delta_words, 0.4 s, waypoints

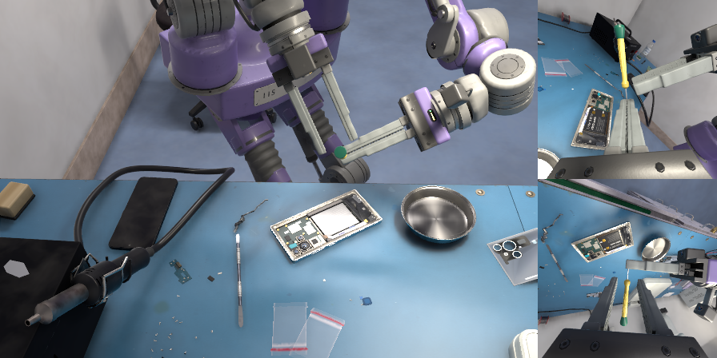R 61 441 523, 37 80 -47, 93 -34 16, 36. L 80 481 533, -92 35 -16, -36 -63 69, 1. Camera 1365, -5 70 71, 100 7 0

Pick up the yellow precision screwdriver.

R right 1 down 4 away 5 tipaway 16 ccw 6 tipleft 3 L up 1 away 1 tipnear 22 cw 8 tipright 3 close 1
